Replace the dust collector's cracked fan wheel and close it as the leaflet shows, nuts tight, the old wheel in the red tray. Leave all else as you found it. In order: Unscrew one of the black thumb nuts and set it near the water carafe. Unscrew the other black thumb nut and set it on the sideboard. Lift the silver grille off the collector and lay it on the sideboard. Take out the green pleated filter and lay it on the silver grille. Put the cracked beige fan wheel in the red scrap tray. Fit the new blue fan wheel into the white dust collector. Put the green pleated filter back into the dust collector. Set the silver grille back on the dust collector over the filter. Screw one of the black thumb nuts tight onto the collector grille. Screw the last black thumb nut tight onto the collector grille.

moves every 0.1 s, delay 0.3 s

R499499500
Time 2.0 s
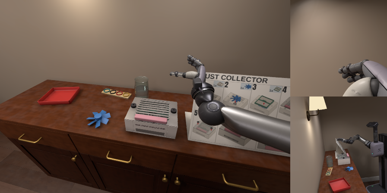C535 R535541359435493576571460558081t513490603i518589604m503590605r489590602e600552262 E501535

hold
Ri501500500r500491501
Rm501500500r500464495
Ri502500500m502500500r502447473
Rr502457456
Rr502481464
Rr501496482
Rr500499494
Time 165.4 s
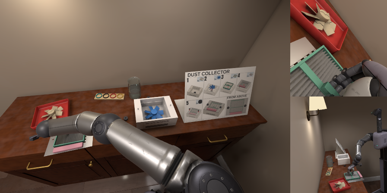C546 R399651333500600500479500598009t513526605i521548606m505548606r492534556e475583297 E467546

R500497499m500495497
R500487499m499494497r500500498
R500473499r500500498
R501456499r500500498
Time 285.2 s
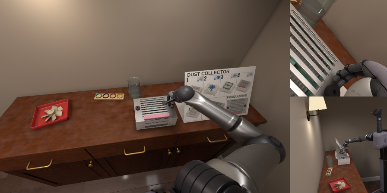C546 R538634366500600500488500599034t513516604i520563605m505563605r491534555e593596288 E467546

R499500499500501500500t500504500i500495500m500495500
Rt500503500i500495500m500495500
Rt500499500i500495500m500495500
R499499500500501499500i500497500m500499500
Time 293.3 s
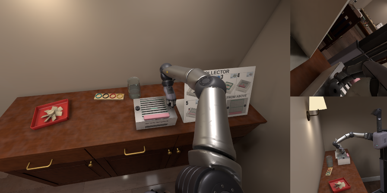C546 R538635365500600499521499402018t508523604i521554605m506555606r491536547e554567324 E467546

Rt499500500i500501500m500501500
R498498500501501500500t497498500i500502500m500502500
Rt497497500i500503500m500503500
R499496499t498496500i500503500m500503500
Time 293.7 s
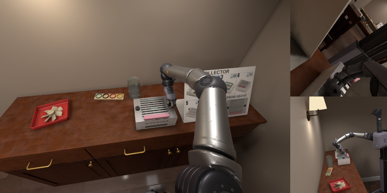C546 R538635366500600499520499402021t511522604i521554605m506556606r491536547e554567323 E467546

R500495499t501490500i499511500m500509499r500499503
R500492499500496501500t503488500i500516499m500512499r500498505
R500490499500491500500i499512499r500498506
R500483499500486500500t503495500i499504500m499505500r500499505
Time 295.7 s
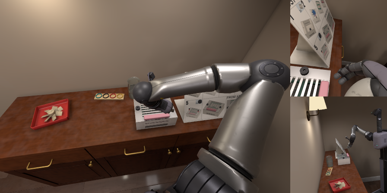C546 R521608340492582556594526476050t512508604i520571606m505571605r491534555e569544308 E467546

hold
hold
hold
hold
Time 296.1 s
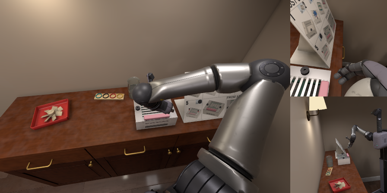C546 R520608340491582556594525477050t512508604i520571606m505571605r491534555e569544308 E467546

hold
hold
hold
hold
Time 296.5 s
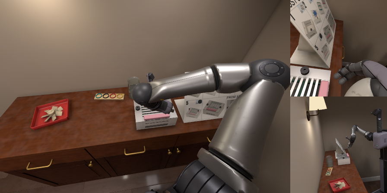C546 R520608340492582556594525477050t512508604i520571606m505571605r491534555e569544308 E467546

hold
hold
hold
hold
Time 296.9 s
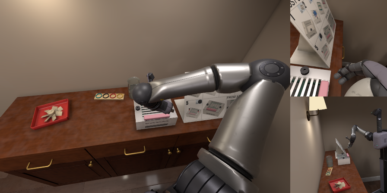C546 R520608340492582556594525477050t512508604i520571606m505571605r491534555e569544308 E467546

done
